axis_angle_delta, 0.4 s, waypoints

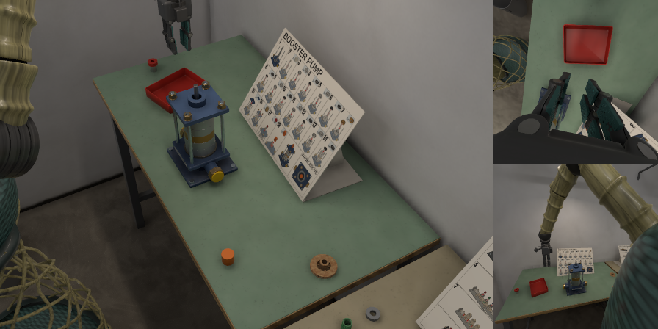R 753 -173 249, -1 0 -100, 83 -56 0, 30. Base. Camera -357 -935 1112, 63 31 -71, 44 -90 0

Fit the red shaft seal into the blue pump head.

position: 5.7 7.8 -5.2; rotation: 0.02 0.01 1.00 43.3; gripper: 2.9
base: 0.0 0.0 0.0
